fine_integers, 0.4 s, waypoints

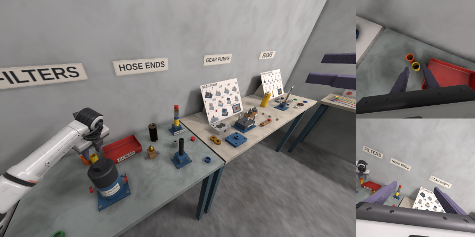R 386 -476 1274, 91 40 -7, 40 -88 25, 128. L 637 276 881, 29 36 -89, 78 -63 -1, 44. Base. Camera 156 -23 1329, 82 -21 -54, -25 -97 0
38635,-47602,127415,-20991,-7207,-20626,12800,63691,27592,88052,-25809,-12366,-6298,4444,0,0,0

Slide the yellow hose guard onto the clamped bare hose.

38632,-47597,127424,-20991,-7208,-20627,12800,64521,28533,83421,-25825,-12379,-6299,4444,5,-2,-2
